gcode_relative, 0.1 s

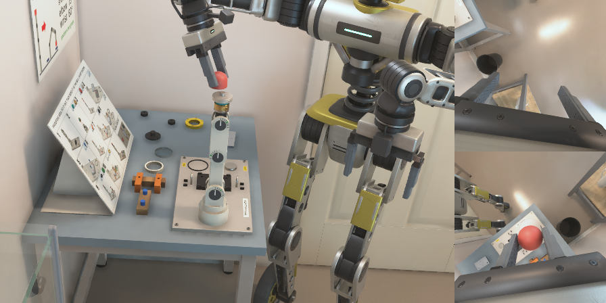R 451 -196 412, -5 41 -91, 99 13 0, 43. L 528 235 353, 0 0 -100, 0 100 0, 110. Base. Camera 1469 452 936, -74 -44 -51, -55 83 8

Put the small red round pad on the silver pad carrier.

T1 G91 G1 X-0.9 Y3.6 Z-4.3 A0.2 B-0.1 C0.0 S29.8
